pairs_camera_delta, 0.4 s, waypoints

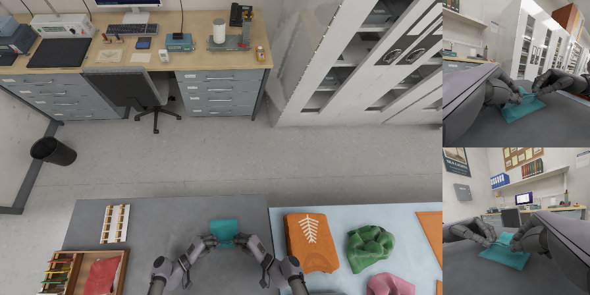R 62 436 785, -81 12 57, -15 -99 -1, 0, tips 14 44 125, 21 55 127, 5 54 126, -12 43 56, -28 40 51. L -20 444 782, 84 13 53, -16 99 1, 0, tips 13 -44 125, 21 -53 126, 5 -57 126, -12 -43 56, -28 -40 51. Base. Camera 1732, 0 -41 -91

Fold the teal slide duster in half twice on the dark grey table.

R: position x=+1 y=+2 z=-1 rotation rx=+0.0 ry=+0.5 rz=-0.2 grip=+15 thumb thumb_x=+1 thumb_y=-14 thumb_z=-1 index index_x=+1 index_y=+11 index_z=-1 middle middle_x=+0 middle_y=+11 middle_z=+0 ring ring_x=+0 ring_y=+0 ring_z=+7 little little_x=+1 little_y=-2 little_z=+8 | L: position x=+0 y=+1 z=-2 rotation rx=+0.0 ry=-0.7 rz=-0.2 grip=+16 thumb thumb_x=+1 thumb_y=+16 thumb_z=+0 index index_x=+1 index_y=-14 index_z=+1 middle middle_x=+0 middle_y=-8 middle_z=+0 ring ring_x=+0 ring_y=+3 ring_z=+7 little little_x=+1 little_y=+3 little_z=+6 | base forward=+0 left=+0 turn_left=+0.0
